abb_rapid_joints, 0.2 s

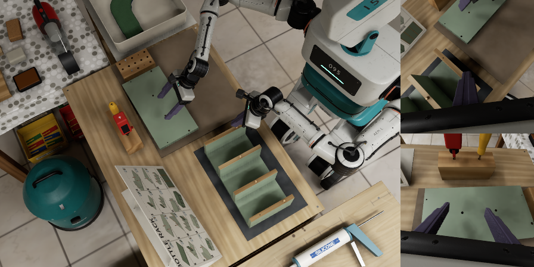R joints 94 64 -108 101 53 -61 -107, 587 -413 84, 55 -23 -80, -39 -92 0, 90. L joints 93 3 -89 92 77 -71 -141, 451 -147 148, 27 -34 -90, -79 -61 -1, 0. Torso joints 332. Base. Camera 937 313 1628, -22 -32 -92, -75 66 -5
T_ROB_R: MoveAbsJ [94.3,64.4,-107.6,101.3,53.2,-61.0,-107.0], vmax, fine, tool0;
T_ROB_R: g_MoveTo 89.8;
T_ROB_L: MoveAbsJ [93.0,3.0,-88.7,92.2,77.1,-71.5,-141.0], vmax, fine, tool0;
T_ROB_L: g_MoveTo 0.0;
Set_torso [331.8];
Set_base [0.0,0.0,0.0];

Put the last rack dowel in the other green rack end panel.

T_ROB_R: MoveAbsJ [91.7,64.6,-107.5,93.0,53.8,-53.8,-112.4], vmax, fine, tool0;
T_ROB_L: MoveAbsJ [90.6,1.9,-90.7,90.1,75.7,-70.0,-141.2], vmax, fine, tool0;
T_ROB_L: g_MoveTo 0.2;
Set_torso [330.7];
Set_base [-0.1,0.1,0.0];
